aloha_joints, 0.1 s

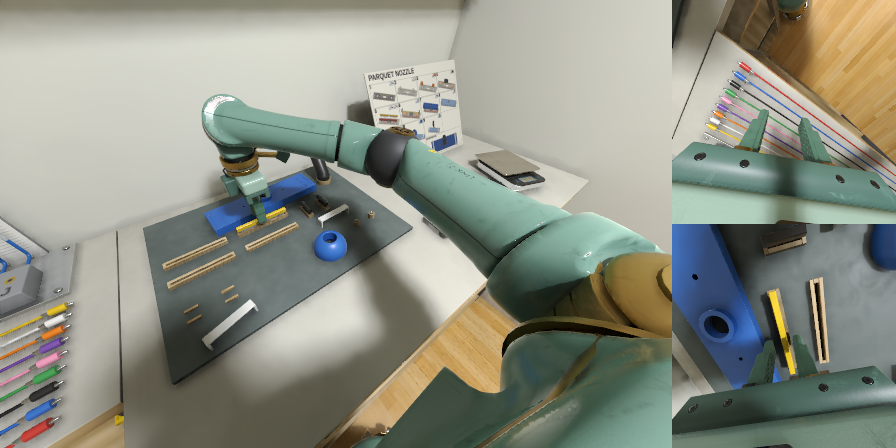R joints 102 21 -78 69 123 -121 -2, 644 -141 49, 0 -1 -100, -100 0 0, 26. L joints 148 71 -114 115 149 -121 107, 459 354 158, 0 0 -100, -39 92 0, 43. Torso joints 169. Base. Head -37 44. Camera 213 -49 403, 57 -43 -70, -60 -80 0
[2.578, 1.236, -1.989, 2.010, 2.598, -2.105, 1.864, 0.39, 1.784, 0.366, -1.370, 1.198, 2.149, -2.112, -0.035, 0.23, 0.169, 0.000, 0.000, 0.000, -0.642, 0.771]

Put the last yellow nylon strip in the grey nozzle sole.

[2.578, 1.236, -1.989, 2.010, 2.598, -2.105, 1.863, 0.39, 1.760, 0.369, -1.368, 1.205, 2.117, -2.089, -0.047, 0.23, 0.169, 0.000, 0.000, 0.000, -0.642, 0.771]
